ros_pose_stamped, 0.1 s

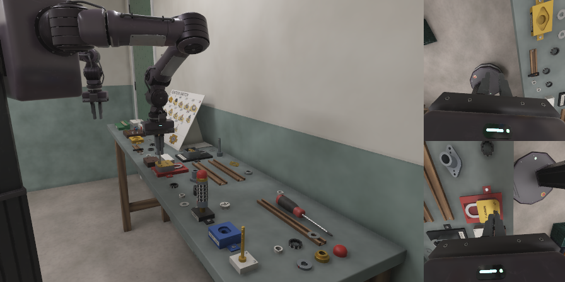R 391 -113 88, 0 0 -100, -93 36 0, 3. L 381 362 171, 0 0 -100, 77 -64 0, 18. Base. Camera -245 -999 411, 70 67 -26, 69 -72 -1
right_pose: {position: {x: 0.3913, y: -0.1130, z: 0.0879}, orientation: {x: -0.567, y: 0.824, z: 0.001, w: 0.001}}
right_gripper: {position: 0.0029}
left_pose: {position: {x: 0.3805, y: 0.3621, z: 0.1711}, orientation: {x: 0.906, y: 0.423, z: 0.002, w: 0.001}}
left_gripper: {position: 0.0183}
base: {forward: 0.0000, left: 0.0000, turn_left: 0.000}

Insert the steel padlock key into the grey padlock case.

right_pose: {position: {x: 0.3918, y: -0.1131, z: 0.0776}, orientation: {x: -0.567, y: 0.824, z: 0.001, w: 0.001}}
right_gripper: {position: 0.0000}
left_pose: {position: {x: 0.3806, y: 0.3621, z: 0.1710}, orientation: {x: 0.906, y: 0.423, z: 0.002, w: 0.001}}
